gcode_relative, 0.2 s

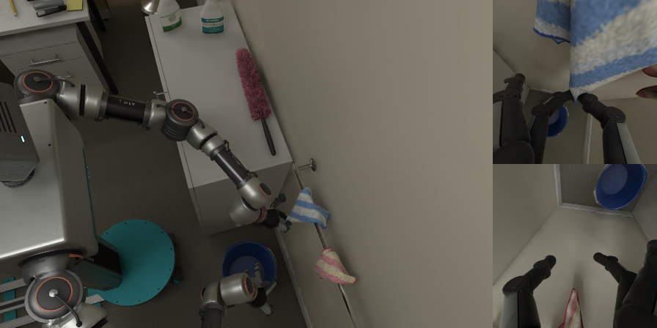R 537 -374 870, 41 -16 -90, -13 97 -23, 59, tips 0 -39 145, 23 102 129, 0 37 146, -23 102 129. L 681 -158 907, 67 -15 -72, 11 -95 30, 1, tips 0 11 146, 23 -81 144, 0 -7 147, -23 -90 139. Camera 401 -401 2115, 16 37 -92, 96 -29 5

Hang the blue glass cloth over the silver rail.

T1 G91 G1 X0.0 Y0.0 Z0.0 A0.0 B0.0 C0.0 S59.6
T2 G91 G1 X0.0 Y0.0 Z0.0 A0.0 B0.0 C0.0 S11.3
T2 M100 (thumb) 0.0 15.2 4.9
T2 M100 (index) 0.0 -9.4 -7.2
T2 M100 (middle) 0.0 -22.3 7.1
T2 M100 (ring) 0.0 -5.2 -4.1
